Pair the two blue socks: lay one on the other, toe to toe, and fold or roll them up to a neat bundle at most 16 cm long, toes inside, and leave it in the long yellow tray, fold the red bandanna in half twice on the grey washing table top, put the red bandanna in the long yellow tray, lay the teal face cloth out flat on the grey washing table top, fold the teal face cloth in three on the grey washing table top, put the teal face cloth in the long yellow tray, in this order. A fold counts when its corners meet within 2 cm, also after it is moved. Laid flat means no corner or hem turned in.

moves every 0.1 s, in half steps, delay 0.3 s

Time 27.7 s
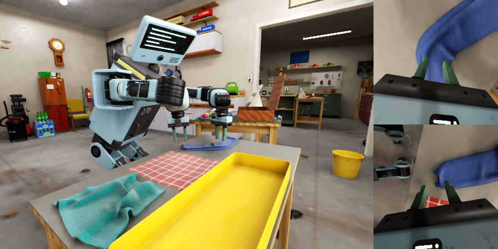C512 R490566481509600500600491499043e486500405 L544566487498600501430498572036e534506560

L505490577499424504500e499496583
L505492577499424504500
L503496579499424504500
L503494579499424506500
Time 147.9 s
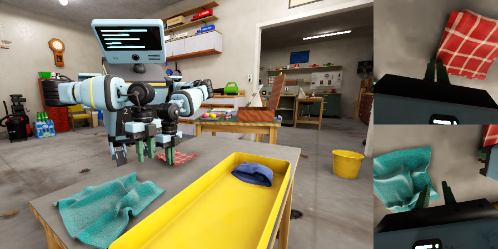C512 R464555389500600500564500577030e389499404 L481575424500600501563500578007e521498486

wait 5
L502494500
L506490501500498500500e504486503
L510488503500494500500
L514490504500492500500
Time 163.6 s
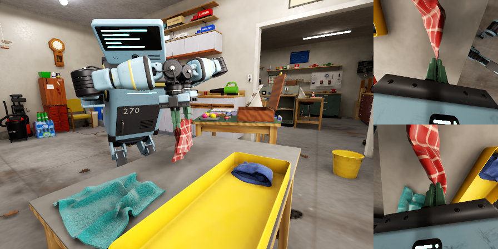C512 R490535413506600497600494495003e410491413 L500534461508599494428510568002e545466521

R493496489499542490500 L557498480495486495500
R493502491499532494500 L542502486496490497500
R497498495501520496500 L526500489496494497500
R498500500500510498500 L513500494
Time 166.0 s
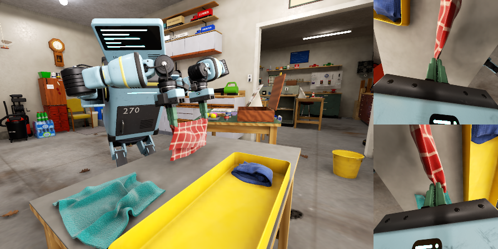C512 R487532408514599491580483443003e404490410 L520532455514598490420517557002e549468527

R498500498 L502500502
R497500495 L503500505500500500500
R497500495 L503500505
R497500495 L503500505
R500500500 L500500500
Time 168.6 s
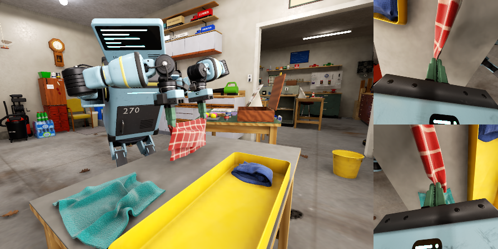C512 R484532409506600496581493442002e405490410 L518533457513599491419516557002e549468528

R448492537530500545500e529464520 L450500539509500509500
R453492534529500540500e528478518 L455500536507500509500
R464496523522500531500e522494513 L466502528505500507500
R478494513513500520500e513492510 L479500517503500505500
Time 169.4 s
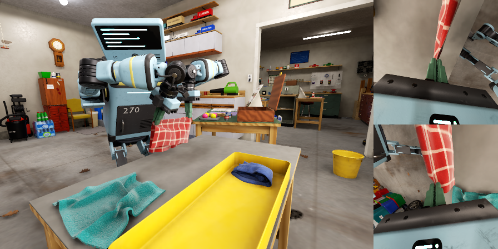C512 R467530422457585531569553451002e415483416 L501533469501600499419501558002e549468529

hold
hold
hold
hold
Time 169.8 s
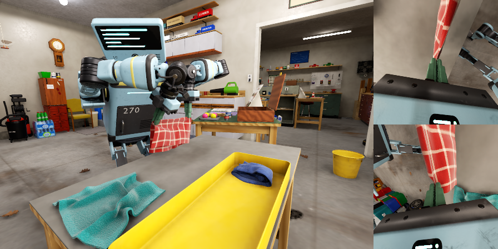C512 R467530422455584532568555452002e415482417 L501533469501600500419501558002e549468528

hold
hold
hold
R512502490495500495500e505488507 L513500494499500496500
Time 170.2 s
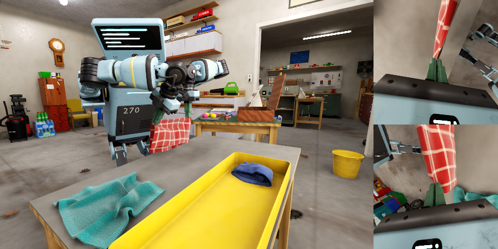C512 R467530422455584532568555452002e415482417 L501533469501600500419501558002e549468528

R525504479491500489500e512478512 L529500482493500491500
R547506464485500480500e518482517 L549502466486500482500
R565506451480500473500 L565502453483500475500
R575510444476500470500 L574504446480500471500e496494497
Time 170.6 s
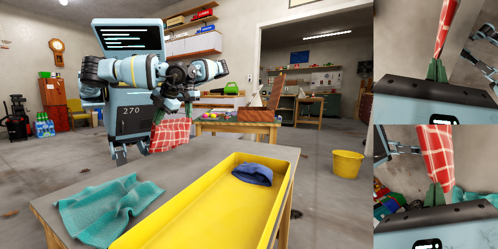C512 R469530421458585530570552450002e416481417 L502533468502600498419503558002e549468529

R577512442474500468500 L578504444480500471500e496492497
R572514445474498466500 L576504448480500473500
R567514451476498466500 L569508451481500475500
R552518461480500473500 L552514463485500478500
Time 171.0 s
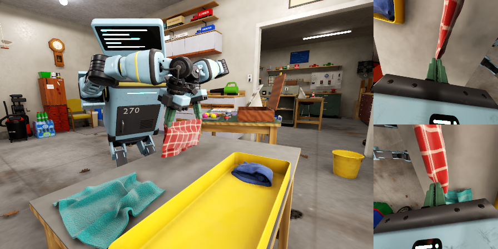C512 R482532411475595518577531445002e421479422 L516534459520597486421525556002e549467529

R534522472484500482500 L534518476488500482500
R505526493493500491500 L507522495492500487500
R482530510500500500500 L484528512493498491500
R465534521503500506500 L468534526e497506490
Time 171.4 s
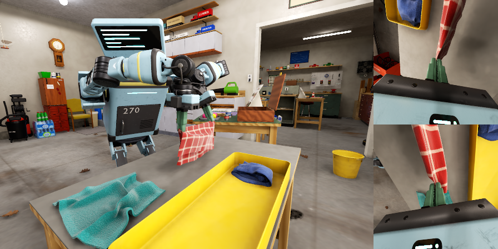C512 R495535402495600503581506442002e424481424 L529536450536590475427544552002e549469528

R458538528505500507500 L459538531498500498500e496502487
R453540532 L455540534500500498500e495508481
R449544533498500498500 L453544536500500498500
R451550534491500489500 L455548534499500496500
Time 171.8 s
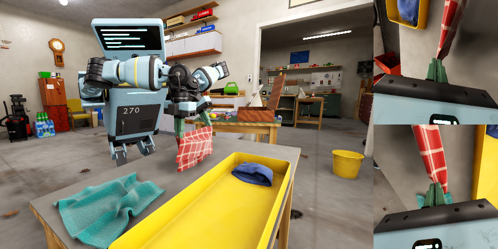C512 R491542405495600503582506442002e419482420 L524542453540587471429550550002e549470526

R453552532486500482500 L457550532499500496500
R453552530483500477500 L459552533499500496500
R456550528480500473500 L459554533497500494500
R456548528478500471500 L459552531497500494500
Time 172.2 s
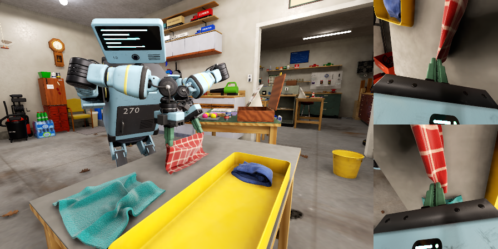C512 R481552412500600500582500442002e407483412 L514552460542585470430552550002e547474521

R456546528480500471500e443504486 L461546531497498494500e477532450
R458542528480500471500 L464542529497498494500
R460536529480500473500 L464540529497500494500
R460532527481500475500 L466536530
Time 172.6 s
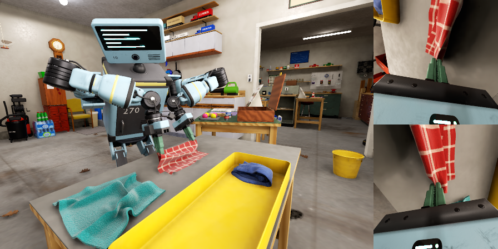C512 R471562418520597485579475444002e392484406 L505563466545583467433556548002e544481511

R464528523483500475500 L468530526499500496500
R469522522485500478500 L472524524499498496500
R473514518486500482500 L477518521499498496500
R480508511490502486500 L484510514
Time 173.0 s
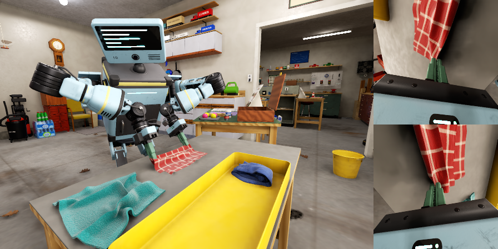C512 R463570425539588472572452450002e383488404 L497571472548580465434559547002e539489502

R487504506493502491500 L491506509
R494502501 L497504506
R496502499
R498502498498500500500
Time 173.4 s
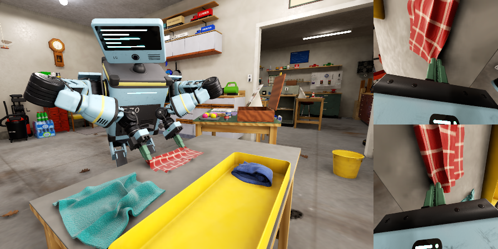C512 R458573428549580465565440454002e377497403 L492574476550579464435561545002e534496497

hold
hold
hold
L500496500500500498518
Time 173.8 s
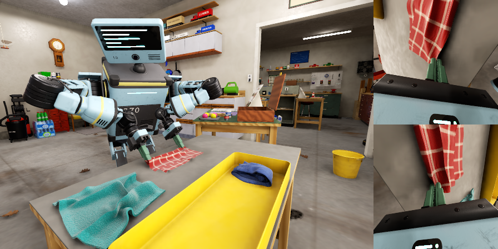C512 R458573429550579465564438455002e377498403 L491574476550579464435561546002e533497496

L500492502
L500492500
hold
hold
hold
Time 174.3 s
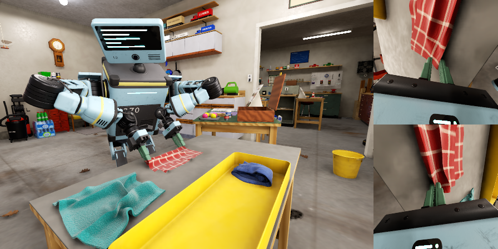C512 R458573428550579464564438454002e376498403 L492573476550578464436562545020e533496496

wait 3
L495498503502500502500e496492497
L491496507503500505503
L486486510509500511500
L484478510516502518500
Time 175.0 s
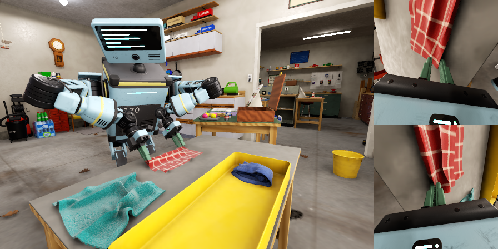C512 R458573428550579464564438455002e377498403 L491573476550579464436562546020e533496496

L488470496523510523497
L493466479529522524493
L500468458531538521500
L506474440532550519496e515444534
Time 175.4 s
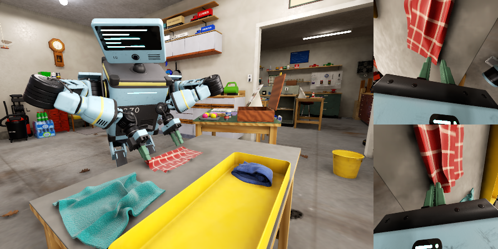C512 R458573428550579464564438455002e377498403 L488570478541586471431551552023e535492498

L508480430530558514500e502444516
L508482428527560512500e492466501
L504486426525562512497
L495488419521566509500
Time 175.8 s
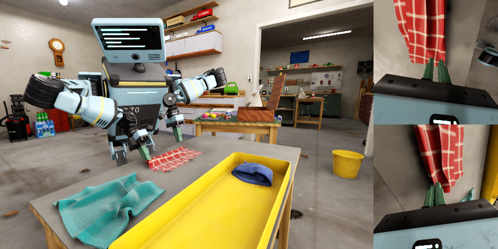C512 R458573428550579464564438455002e377498403 L489563468520596483445525580012e542482508

L484496415515570506500
L476504412511572506500
L472506413509568505492e453524447
L469508417507566505500
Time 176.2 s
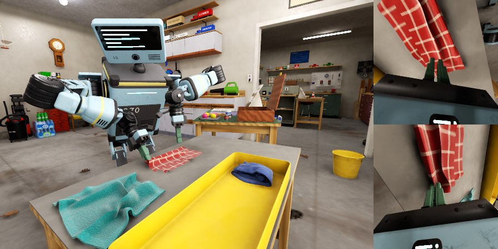C512 R458573428550579464564438455002e377498403 L489560451507600494487507599008e539479505

L466512425504558503500
L462518438502548502500
L461520450502538502500
L459522460500530500500e446520464
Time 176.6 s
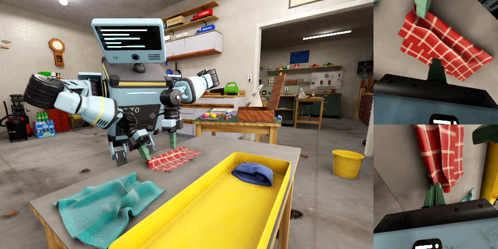C512 R458573428550579464564438455002e377498403 L483562432501600499536500593000e529485493

L466520469498522500500
L476514481498514500500
L487508490
L495504495500502500500
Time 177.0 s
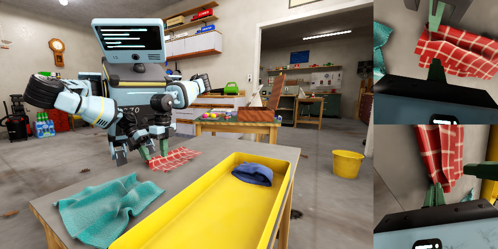C512 R458573428550579464564438455002e377498403 L474566422500600501560499580000e517491484

hold
hold
hold
hold
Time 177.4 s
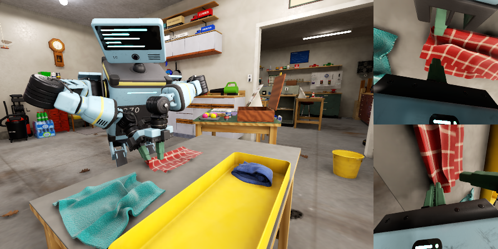C512 R458573428550579464564438455002e377498403 L472568420500600501563500577000e513493482

L500506500
L498514500
L498524502
L498530502
L498528502
L498522500
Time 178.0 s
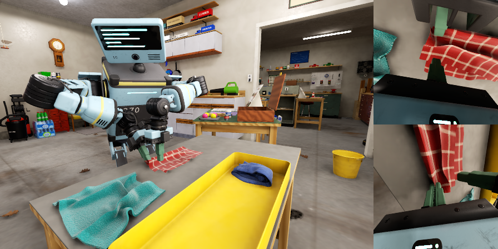C512 R458573428550579464564438455002e377498403 L472570420500600500563500578000e513494482

L500516500
hold
L500502500
L500502500
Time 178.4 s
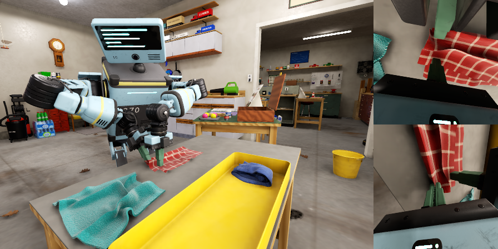C512 R458573428550579464564438455002e377498403 L471576420500600501563500578000e512498481

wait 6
L502502500
L506502499500498500500
L512502498500496500500
L517502494500492500500
L519502495500490500500
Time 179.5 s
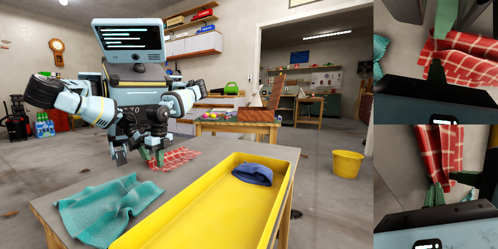C512 R458573428550579464564438455002e377498403 L471576420500600500563500578000e512498481

L519502495500492500500
L515502496500494498500
L508502497
hold
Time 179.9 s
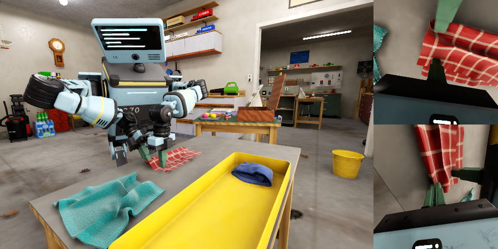C512 R458573428550579464564438455002e377498403 L475576419500600500559500581000e513498482

hold
hold
hold
hold
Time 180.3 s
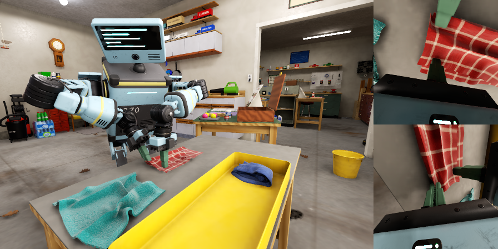C512 R458573428550579464564438455002e377498403 L476576419500600500557500582000e513499482

hold
L504502499500498500500
L508502497498494502500
L513502496498492502500
L515502496500492500500
L517502496500494500500
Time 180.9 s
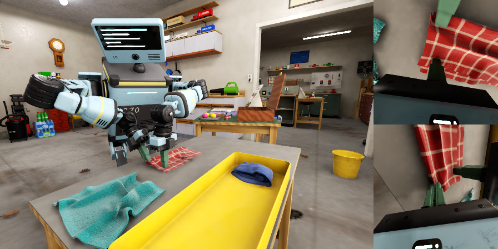C512 R458573428550579464564438455002e377498403 L477576419500600500556500583000e514499482

L517502496500494500500
L515502496500494500500
L513502496500494498500
L510502497500494498500
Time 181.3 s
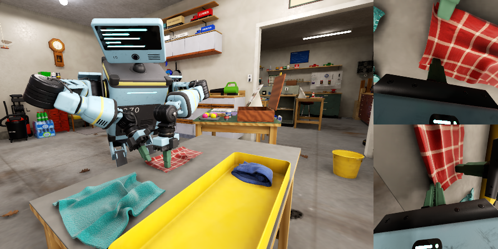C512 R458573428550579464564438455002e377498403 L479576418499600499552501585000e515499483

L508502497
L506502499500498500500
hold
hold
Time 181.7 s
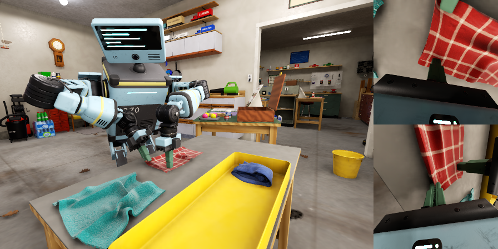C512 R458573428550579464564438455002e377498403 L482576417500600500549500587000e515499483

hold
R498494502500500500518
R498490502
hold
hold
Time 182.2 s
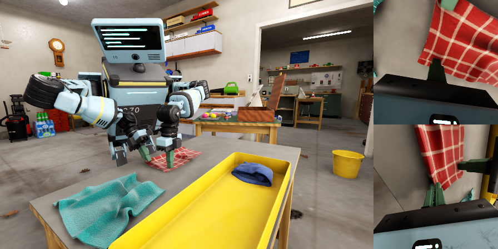C512 R458573428550579464564438455002e377498403 L482576417500600500548500588000e516499483

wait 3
R495498503
R491496507502500502503
R486490510507500509500
R484482510510500514505e502458500 L500500500
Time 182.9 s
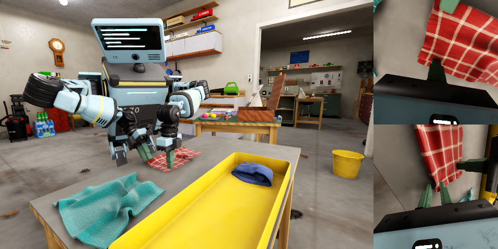C512 R457572428550579464564438455020e376497403 L482576417500600500548500588000e516499483

R489470507515500520500e506442503 L500494500
R498462502518500527508 L500484500
R514462488520500529500 L502470502500498500500
R530468476522500529509 L505462509500492500500
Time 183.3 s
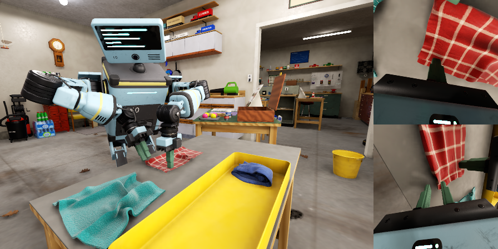C512 R455569430546583468568444452025e376493403 L482576417500600500548500588000e516499483

R545478466520502529500 L517460525500476500500
R554488461518502527500 L532464543500458500500
R558500464517500523500 L546470561500442500500e564462547
R555510465515500520500 L553476572500428500500e567460556
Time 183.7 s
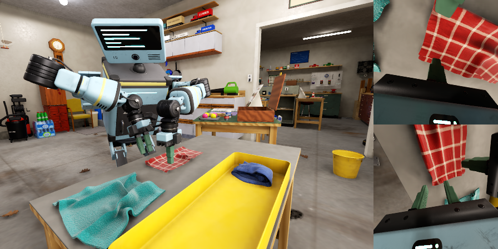C512 R457562428527594481577467446042e380481404 L482570418500600500546500589000e517496484

R553520467516500518500 L550484578500424500500e566468562
R548522472512500516503 L554492574500422500500e562480563
R537518479507502511500 L553504570502422500500e552488560
R526510485503502506500 L549510565502422500500e545490557
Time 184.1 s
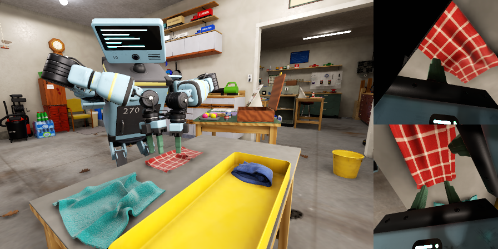C512 R469561420510599493581488443042e393481407 L491564430500600500506500600000e530488494

R513504492502500502500 L548516561500426500500e541496556
R501506496 L543518556500432500500e535504551
L533510539500448500500e525500540
L519508525500468500500e513500522
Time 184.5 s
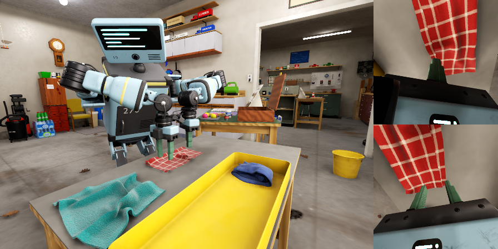C512 R478565415501600499581499442045e404487410 L503563446500600500450500586000e542485507

R500500500 L509504511502484500500
L505502505502494500500
L502498500500498500500
hold
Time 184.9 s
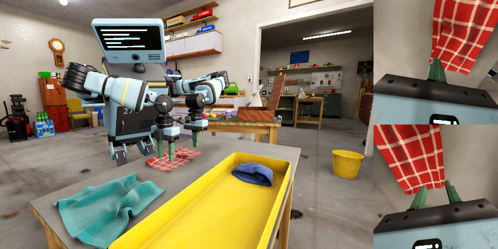C512 R478565415500600500582500442045e404488410 L510566455500600499420501561000e548485516

hold
hold
R500508500 L500508500
R500516500502500502500 L500516502
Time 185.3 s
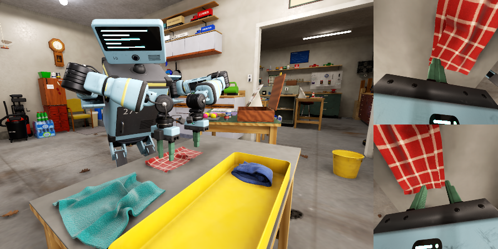C512 R478565415500600500582500442045e404488410 L510567456500600500419500558000e548485517

R502528500 L499528504
R502536500502500502500e510518503 L499534504
R500534500e508516503 L500534502
R500526500e508512503 L498528502
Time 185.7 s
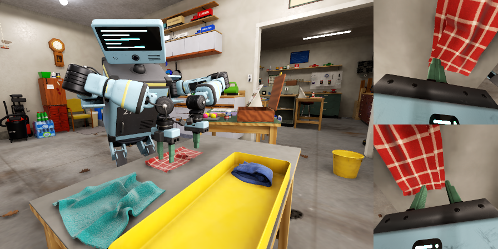C512 R478567415499600500582501442045e405489410 L510569456500600500419500558000e548486517

R500518500 L500516502
R500510500 L500510500
hold
hold
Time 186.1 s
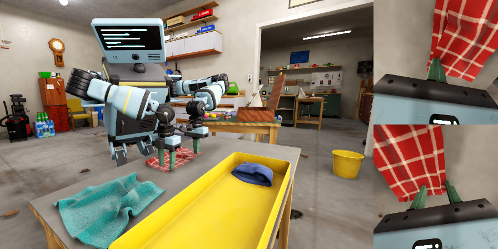C512 R478574415499600501582502442045e407492411 L510575456500600500419500558000e548489516

hold
R500502500
R500504500 L500502500
hold
R500506500
R502506500502500502496 L500504500
R502506498
R502506498500500500494
R502504498
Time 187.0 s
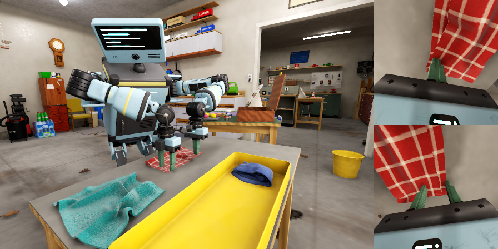C512 R478575415499600501582501442045e407493411 L510576456501600500419500558000e548490515

R502504498500500502497
R504506499
R502506498
R500504498 L500502500
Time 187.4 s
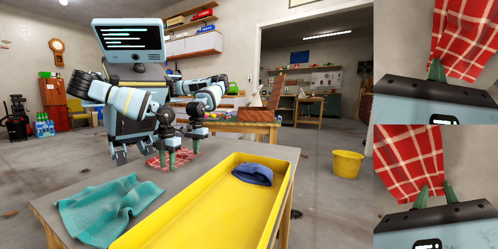C512 R479575415499600501581501442037e407493411 L510576456501600500419501558000e548490515

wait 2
L502502502
L503502505500498502500
L505502507500494502500
L507502509500492500500
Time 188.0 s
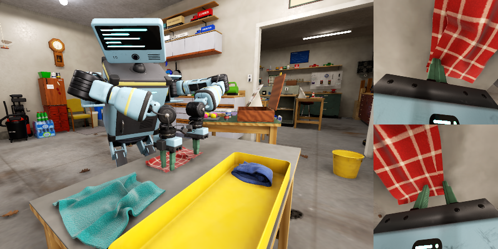C512 R479575414498600501581502442034e408494411 L510576456501600500419501558000e548490515

L509504511502494500500
L508502513502494500500
L508502513500494500500
L509504511500494500500
